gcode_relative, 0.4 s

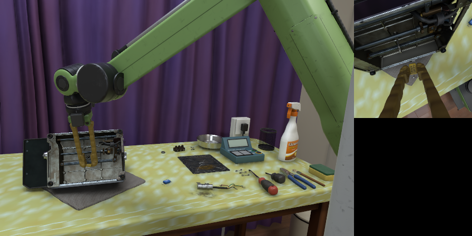R 620 489 120, 12 -15 -98, -28 -95 11, 14. Camera -254 566 461, 90 -37 -22, -37 -93 6

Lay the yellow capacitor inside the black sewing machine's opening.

G91 G1 X23.0 Y-6.3 Z-31.9 A-0.6 B0.4 C-0.5 S0.0
